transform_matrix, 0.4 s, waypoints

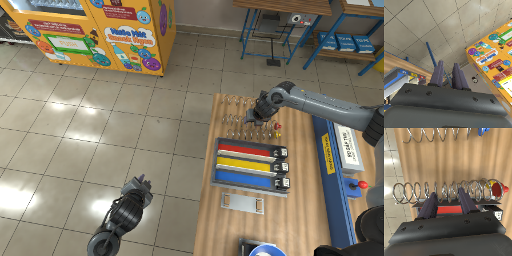R 446 -496 151, 19 -15 -97, -51 -86 4, 51. L 418 66 220, 51 -25 -82, 85 25 46, 24. Base. Camera 214 -30 939, 39 -22 -90, -49 -87 0
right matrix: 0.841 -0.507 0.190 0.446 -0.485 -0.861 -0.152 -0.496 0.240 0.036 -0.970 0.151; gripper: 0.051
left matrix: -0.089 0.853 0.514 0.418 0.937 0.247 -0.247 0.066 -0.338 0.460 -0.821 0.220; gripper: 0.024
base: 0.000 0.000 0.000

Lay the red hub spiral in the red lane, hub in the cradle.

right matrix: 0.842 -0.507 0.186 0.362 -0.485 -0.861 -0.150 -0.438 0.236 0.036 -0.971 0.125; gripper: 0.044
left matrix: -0.090 0.852 0.515 0.418 0.937 0.247 -0.246 0.066 -0.337 0.461 -0.821 0.221
